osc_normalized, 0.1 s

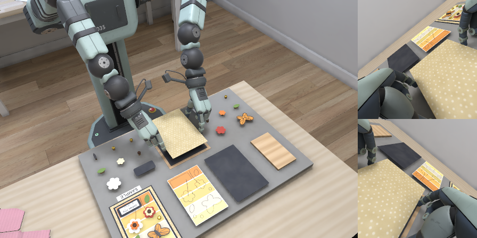R 622 -73 847, 0 25 -97, 100 0 0, 47, tips 12 -1 105, 13 80 105, 5 37 61, -9 34 55. L 623 60 846, 0 -25 -97, -100 0 0, 47, tips 12 2 105, 12 -80 105, 5 -36 61, -9 -34 54. Base. Camera 1141 -265 1516, -61 32 -73, 51 86 -5

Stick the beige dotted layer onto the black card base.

[0.000, 0.000, 0.000, 0.000, 0.000, 0.000, -0.15, 0.000, 0.000, 0.000, 0.000, 0.000, 0.000, 0.000, 0.000, 0.000, 0.000, 0.000, 0.000, 0.000, 0.000, 0.000, 0.000, 0.000, 0.000, -0.16, 0.000, 0.000, 0.000, 0.000, 0.000, 0.000, 0.000, 0.000, 0.000, 0.000, 0.000, 0.000, -0.012, -0.011, 0.000]
